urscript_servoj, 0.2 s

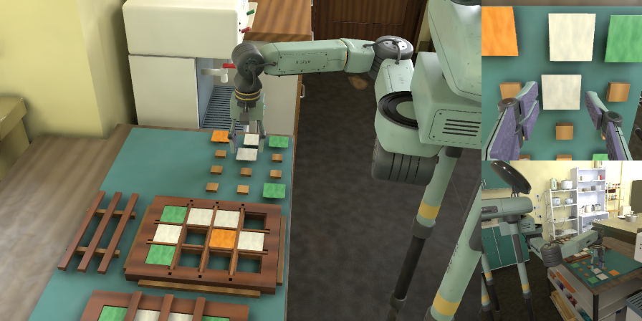R joints 94 95 -84 118 -83 93 -69, 578 -241 814, 0 0 -100, -100 -7 0, 60. Torso joints 583. Base. Camera 401 808 1557, 15 -79 -60, -98 -19 0
servoj([1.6348, 1.6632, -1.4687, 2.0594, -1.4406, 1.6221, -1.2078])
rq_move(128)
set_torso([0.583])
set_base([0.000, 0.000, 0.0000])

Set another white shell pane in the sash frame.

servoj([1.6346, 1.6575, -1.4775, 2.0637, -1.4493, 1.6165, -1.2042])
